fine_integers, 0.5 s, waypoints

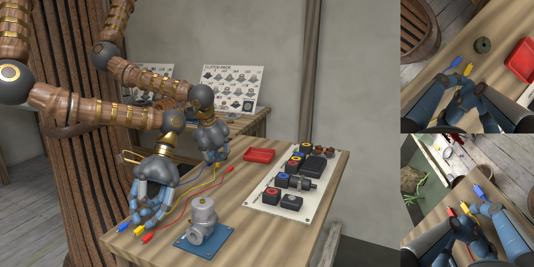R 501 -333 828, 1 -59 -81, -2 81 -59, 0, tips 0 33 117, 20 0 179, 0 -8 151, -20 0 179. L 505 72 844, -5 38 -93, -1 93 38, 0, tips 0 -33 117, 9 -4 176, 0 8 151, -4 0 174. Base. Camera 1027 -839 1323, -51 79 -34, 85 53 -5
50088,-33348,82778,-316,29807,-9728,0,0,3250,11693,1976,23,17911,37,-774,15106,-1968,-6,17882,50527,7200,84382,301,-30359,-5925,0,0,-3270,11655,876,-417,17620,-31,785,15095,-446,40,17398,0,0,0

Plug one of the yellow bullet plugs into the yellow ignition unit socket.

50034,-33619,81502,-305,29495,-10580,0,0,3387,12137,1979,-28,17841,13,-1906,14099,-2005,-14,17900,50496,6833,85294,259,-30346,-5422,0,0,-3453,12100,-354,-283,16898,-10,1953,14005,812,-63,16569,0,-3,2
